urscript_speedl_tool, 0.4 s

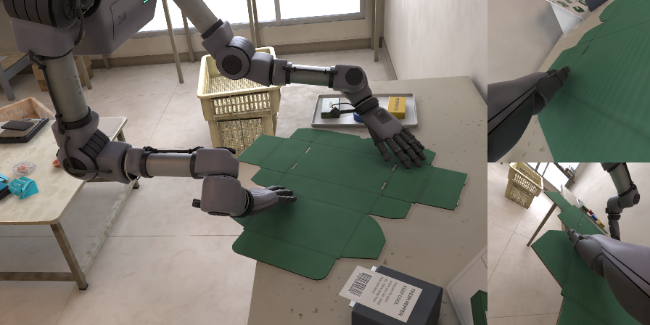R -51 736 853, 14 99 8, 50 -14 86, 29, tips 56 104 75, 30 142 99, 5 154 101, -20 145 98, -44 120 89. L 291 736 1070, 14 99 -8, -49 14 86, 29, tips 56 -104 74, 30 -143 97, 5 -154 101, -20 -144 98, -44 -120 88. Base. Camera 1512, -7 54 84, 99 13 0

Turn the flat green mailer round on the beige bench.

speedl(in_tool([0.001, -0.001, 0.012, 0.00, 0.00, 0.00]), a=5) # right
rq_move(181) # right
set_thumb([0.000, 0.000, 0.000]) # right
set_index([0.001, -0.003, 0.003]) # right
set_middle([0.000, 0.000, 0.000]) # right
set_ring([0.000, 0.000, 0.000]) # right
set_little([0.000, 0.000, 0.000]) # right
speedl(in_tool([0.001, 0.002, 0.012, 0.00, 0.00, 0.00]), a=5) # left
rq_move(178) # left
set_thumb([0.000, 0.000, 0.000]) # left
set_index([0.000, 0.000, 0.000]) # left
set_middle([0.000, 0.000, 0.000]) # left
set_ring([0.000, 0.000, 0.000]) # left
set_little([0.000, 0.000, 0.000]) # left
set_base([0.000, 0.000, 0.000])
